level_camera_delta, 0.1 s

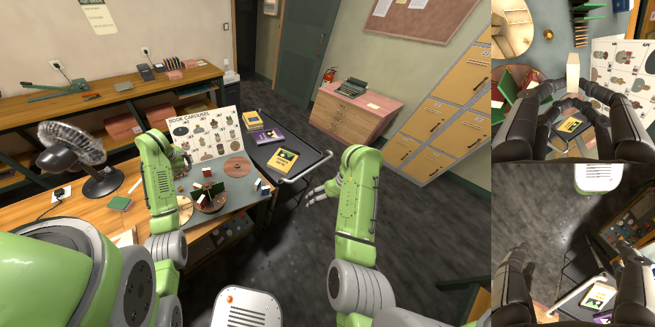R 319 582 307, 0 100 0, -98 0 17, 126, tips 18 -74 147, 18 74 147, -18 74 147, -18 -74 147. L -270 552 485, 3 89 46, -25 -44 86, 12, tips 19 13 146, 18 -15 146, -18 -6 147, -18 4 147. Base. Head 10 48. Camera 792, 0 75 67, 100 0 0

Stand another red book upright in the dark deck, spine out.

R501500499500500500500 L541498519518476488488t500490496i500516494m500517491r500482491 B500500500
